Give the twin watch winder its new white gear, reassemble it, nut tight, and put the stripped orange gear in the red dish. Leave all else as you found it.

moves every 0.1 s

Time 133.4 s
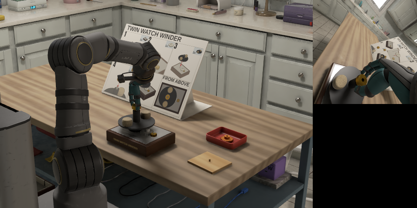C523 R484658629502600499465502594032t513517604i520561605m506561605e449592543

R501498501501429502500e518535560
R501500500500429502500e520544563
R500501499500429502500
R501502498499441502500
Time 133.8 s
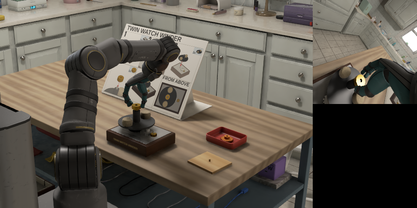C523 R484657629502600501412502547032t513517604i520561605m506561605e455605562

R501502497499464502500
R501502497499484502500
R501501498
R501500499
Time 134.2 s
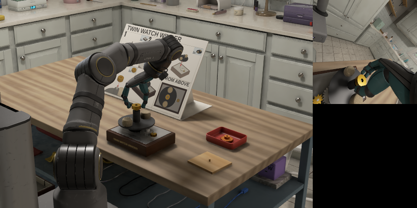C523 R484658629500600501401500516032t513517604i520561605m506561605e460611567

hold
Rt500503500i500497500m500497500
R501500499500501500500t500505500i500495500m500495500
R501500500500502500500i500495500
R500499500500503500500t500501500i500499500m500499500
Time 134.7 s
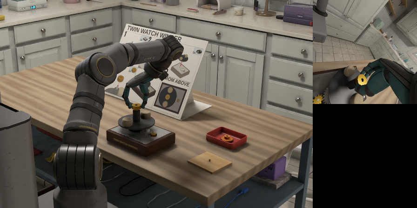C523 R484658629500600500401500517026t513519605i520558606m506558606e460611567

R500499500500508500500t501517495i499492498m499492497
R500499500500526500500t503533487i498485495m499485493
R500499500500546500500t505539481i497481493m499481491
R500499499500561500500t504535483i497483493m499484492
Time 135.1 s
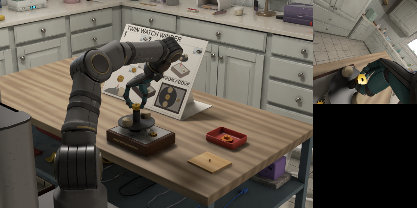C523 R484658629500600500409500541022t513522604i521556605m505556605e456606564

R500499499500568500500t504534485i497483494m499484493
R500499500500570500500t503529488i498485495m500486494
R500499500501571501500t503525491i498488497m501489496
R501500500500571501500t502519494i498491498m501492497e450495470
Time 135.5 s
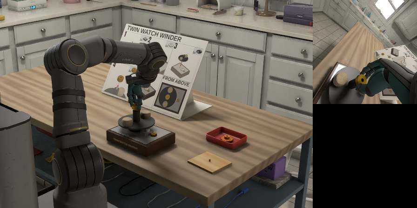C523 R484658629501600499467501594022t512522604i521555605m505556605e443597549

R501500499501570500500t502514496i498494498m500494498
R501500500501570499500t503510498i499495499m500495499e426537506
R500499500501570499500t503507499i499496499m500496499
R500498500501570499500t502509498i499495499m500494499
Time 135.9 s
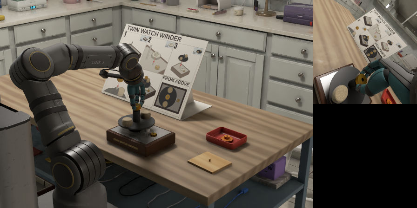C523 R484658629499600499547501588024t512521604i520557605m505557605e421605548

R500499500501570499500t502512497i499493498m500493498
R500500500500571499500t502514496i499492498m500492497
R500500500500571499500t503515496m500491497e503546537
R501500500499571499500t504516496i498491498e523525536
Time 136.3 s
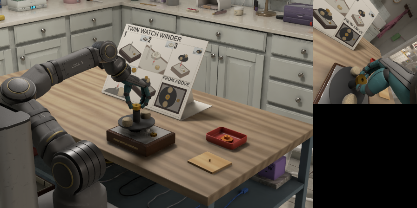C523 R484658629499600500597501526023t511522604i521556605m505557605e411627560

R501500500499567499500m500490497e535512534
R501499499499548498500
R501499499500526499500t503515496m500491497
Rt503513496i499493498m500493497
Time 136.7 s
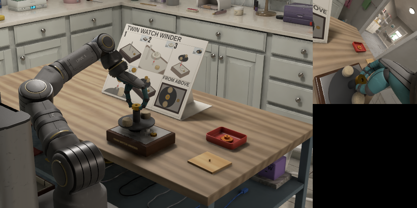C523 R484658629500600500594500466023t512522604i520556606m506557606e420630569

R501500500500503500500t503512497i499494498
Rt503510497m499494498
Rt503511497
Rt503515496i498492498m500492497
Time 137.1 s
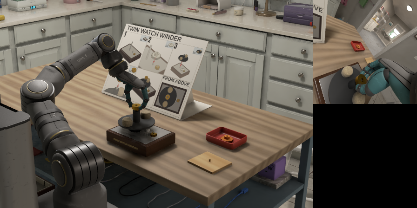C523 R484658629500600500593500464023t513521604i520556605m505557605e421630570

R500499500500499500500t501508499i499496499m500496499
R500499500500498500500t500500501i501500500m501500500
R500499500500485501500t500499500i500501500m500501500
R501499500500464501500t500498500i500501500m500501500
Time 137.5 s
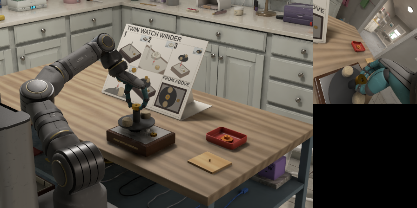C523 R484658629500600500595500468026t512520605i521558605m505559606e420630569

R501499499500444501500t500498500i500502500m500502500
R501499499500434500500t500497500i500502500m500502500
R501500498501430499500i500502500m500502500
R501501498501430499500
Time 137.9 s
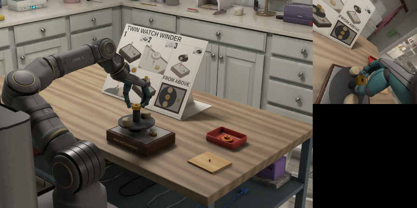C523 R484657629499600500593501537031t512518605i521560605m505561606e414617555

R502502498501430499500i500501500
R502503499500430499500
R501503500500430500500
R501499500501430500500
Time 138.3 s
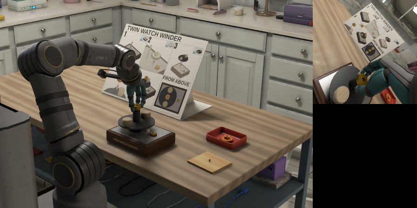C523 R484659629500600498536502593032t512517605i521561605m505562606e436594541

R501494500502429500500i499500500
R501493500503429501500
R501496501502429501500e521523549
R501499501501429502500e518534560
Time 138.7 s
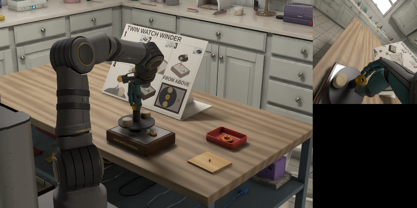C523 R484658629502600499455502590032t512517605i520561605m505562606e451594547

R501500500500429502500e520544562
R501501499500429502500
R501502498499441502500
R501502497499464502500
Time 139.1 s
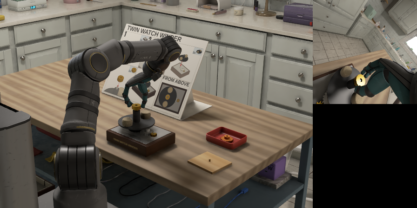C523 R484657629502600501405501530032t512517605i520561605m505562606e458608565

R501501497499484502500
hold
hold
hold
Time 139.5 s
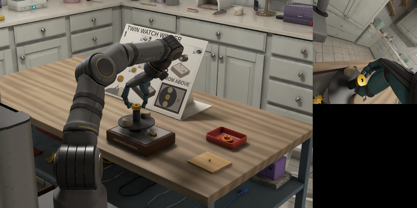C523 R484658629500600500401500516032t512517605i520561605m505562606e461611568

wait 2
R501500500500501500500t500506500i500495500m500494500
R501500500500502500500
R501500500500503500500t501505499i500497499m500497499
R500500499500508500500t502518495i499492498m500493497
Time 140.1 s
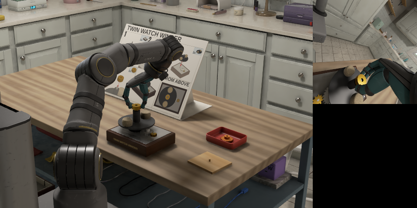C523 R484658629500600500402500518026t512520605i520558606m505558606e460611568

R500500500500526500500t503529489i498487496m500487494
R500499500500546500500t504533486i498484495m499485493
R500499499500562500500t504533485
R500499499500568500500t504533486i498483495m499485494
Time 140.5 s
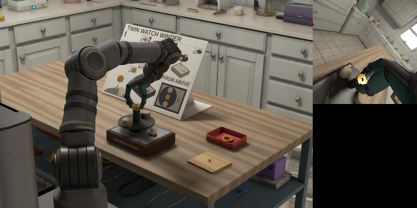C523 R484658629501600500418501558022t512522604i520557605m504556604e453604561

R499499499500570500500t504530488i498485495m500487495
R499499499500570500500t504526490i499487496m501489496e456481459
R500500499500570500500t504521493i499490497m501492497
R500500499501570500500t504515496i499493498m500494498e436514487
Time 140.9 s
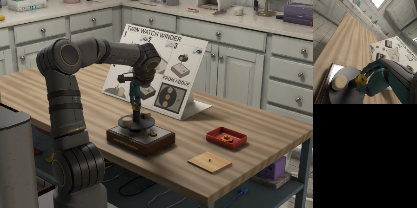C523 R484658629500600498487502599022t510522604i520556605m505557605e439597547

R500499500501571500500t504511498i499495499m500495499
R500498500501571499500t504508498i499496499m500496499
R500498501501570499500t503509498i499495499
R499499501501570498500t503512497i499494498m500494498e457575534
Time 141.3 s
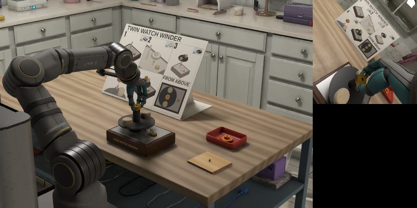C523 R484658629499600499564502577024t512521604i520558605m506557605e416611551

R499500501500570498500t503516496i499492498m499493498e481565537
R500500501500571499500t504519495i499490498m499491497e504544536
R500500500500571499500t504521493i499490497m500490496e523523535
R501500500500568499500t504520494m500490496
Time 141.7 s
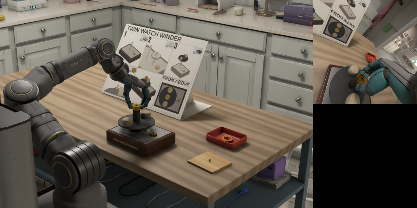C523 R484658629499600500600501506023t512522604i520558605m505557605e413628563

R501499500499548498500t504517495e530508526
R501499500499526499500t504516495i498490498m500491497
Ri498491498
Rm500492497
